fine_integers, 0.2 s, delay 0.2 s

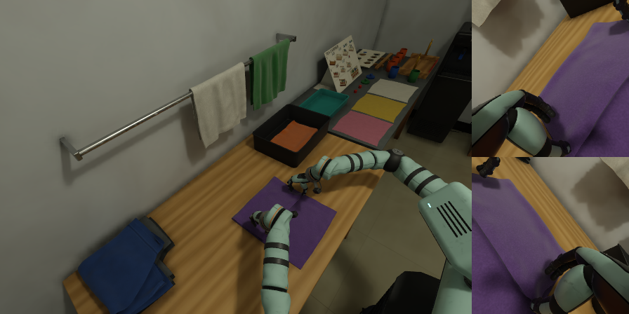R 676 -128 818, -4 0 -100, 99 14 -4, 40, tips 13 13 105, 18 65 106, 3 65 106. L 689 112 823, -3 1 -100, -99 15 3, 40, tips 13 -13 105, 18 -66 105, 4 -66 106. Base. Camera 390 486 1644, 53 -51 -68, -74 -66 -9
67624,-12759,81807,-20498,-23494,414,3968,1273,1305,10476,1811,6526,10573,343,6540,10563,68867,11246,82304,20379,-23657,-429,4012,1306,-1303,10463,1782,-6579,10518,362,-6571,10553,0,0,0

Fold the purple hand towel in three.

67644,-12726,84444,-20494,-23484,410,3971,1261,1261,10461,1784,6576,10568,338,6549,10567,68885,11203,84638,20383,-23657,-430,3979,1287,-1256,10466,1783,-6557,10516,341,-6581,10518,-2,10,1
